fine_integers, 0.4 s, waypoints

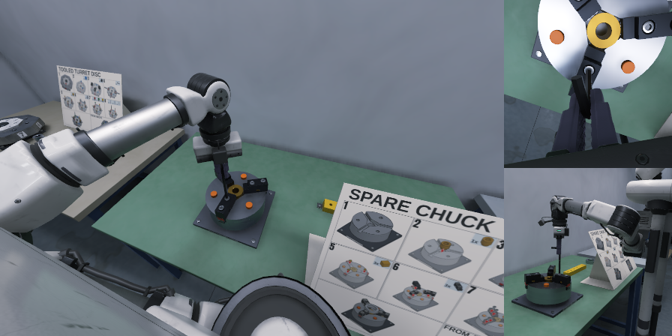R 531 227 265, 0 0 -100, 59 -81 0, 8. Base. Camera 247 29 613, 67 25 -70, 35 -94 0
53091,22669,26506,-29820,-9769,23,765,0,0,0

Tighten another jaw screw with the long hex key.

52704,22858,26513,-21914,-22494,21,0,0,-1,-1
